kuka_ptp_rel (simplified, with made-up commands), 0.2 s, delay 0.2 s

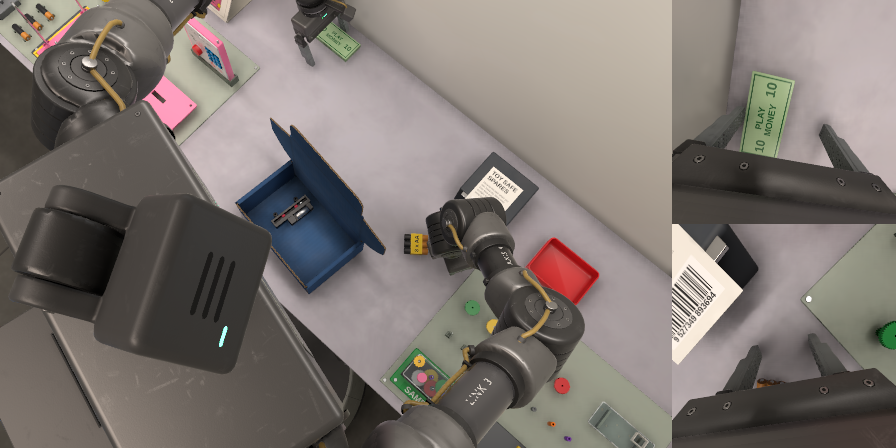R joints 61 1 -113 67 -55 -31 -7, 486 -54 15, 22 -6 -97, -29 -96 0, 65. L joints 59 40 -113 40 -35 24 -152, 530 496 16, 9 -21 -97, -97 -25 -4, 105. Torso joints 932. Base. Camera 144 -151 1222, 14 22 -97, 84 -55 -1

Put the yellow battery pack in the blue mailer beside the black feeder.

R: PTP_REL {A1 0.87, A2 0.43, A3 4.82, A4 1.00, A5 -4.77, A6 5.80, A7 4.06}
L: PTP_REL {A1 -0.12, A2 -0.31, A3 -0.18, A4 -0.86, A5 0.07, A6 0.65, A7 -0.11}
L: GRIP(47.0)
